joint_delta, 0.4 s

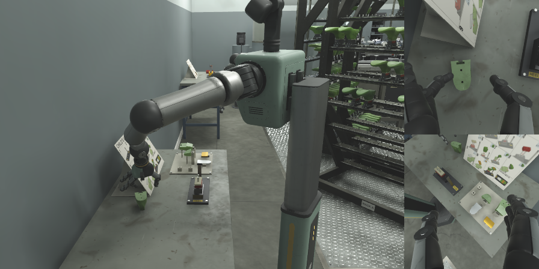R joints 95 77 -96 110 -60 27 141, 497 -284 332, 13 61 -78, 98 -20 1, 126, tips 0 -75 145, 23 74 147, 0 74 147, -23 74 147. L joints 67 70 -99 107 -37 -6 157, 490 289 110, 27 -36 -89, -79 -62 1, 70, tips 0 45 145, 23 -103 129, 0 -43 147, -23 -99 132. Torso joints 926. Base. Camera -428 1234 773, 52 -79 -32, -84 -54 -1

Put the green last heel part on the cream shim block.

R500500500501500500500500 L486487478486566452570500t500499500i500500500m500500500r500496497 B500500500
